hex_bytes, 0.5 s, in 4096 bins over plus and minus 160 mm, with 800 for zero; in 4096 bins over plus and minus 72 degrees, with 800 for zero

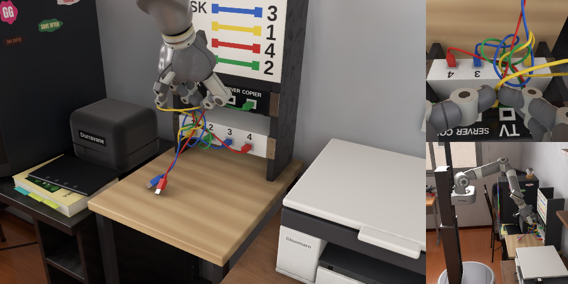R -23 309 824, 20 89 41, -84 -6 55, 1, tips 0 -13 158, 30 91 178, 0 11 162, -30 34 185. Camera 495, 0 44 90, 100 0 0

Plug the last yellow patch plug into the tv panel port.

7E48298137FC8017F6FFF800800800800800800800800800800800800
